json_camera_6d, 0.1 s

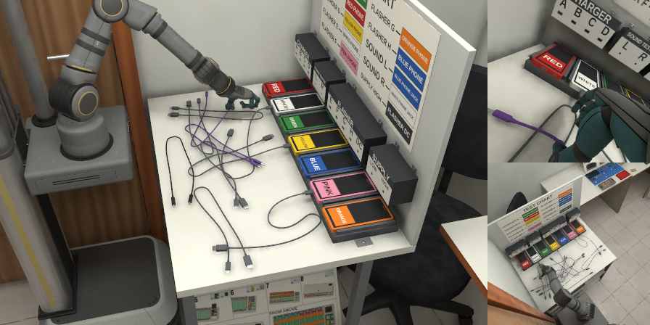R -3 -170 1634, -1 58 82, 100 -6 5, 33, tips 13 8 91, 13 71 93, 6 37 62. Base. Camera 1760, -1 -76 -65
{"arm": {"position": [-0.003, -0.170, 1.634], "rotation": [-0.083, -0.813, 0.577, 0.997, -0.064, 0.053], "gripper": 0.033, "thumb": [0.013, 0.008, 0.091], "index": [0.013, 0.071, 0.093], "middle": [0.006, 0.037, 0.062]}, "base": [0.000, 0.000, 0.000]}

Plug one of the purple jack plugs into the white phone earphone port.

{"arm": {"position": [-0.004, -0.180, 1.626], "rotation": [-0.084, -0.812, 0.577, 0.996, -0.064, 0.054], "gripper": 0.033, "thumb": [0.012, 0.009, 0.091], "index": [0.013, 0.071, 0.093], "middle": [0.006, 0.037, 0.062]}, "base": [0.000, 0.000, 0.000]}
